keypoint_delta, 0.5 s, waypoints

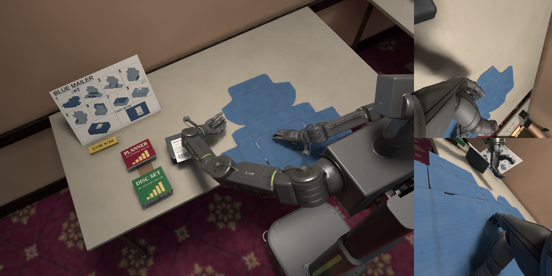R 255 1354 713, -2 100 2, -86 -3 51, 81, tips 13 -31 88, 18 110 90, 3 110 91, -11 111 88, -26 105 69. L -43 1231 811, 78 -19 60, -5 -97 -24, 50, tips 13 -8 104, 17 -71 105, 3 -71 105, -11 -72 102, -23 -73 92. Base. Camera 2112, -8 87 49, 100 9 0

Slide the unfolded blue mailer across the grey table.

R517507465469510575473459566t500501501i500499501m501491505r500500499l500500500 L505504515506495490508503493t500500500i501500500m500500500r500500500l500500500 B500500500
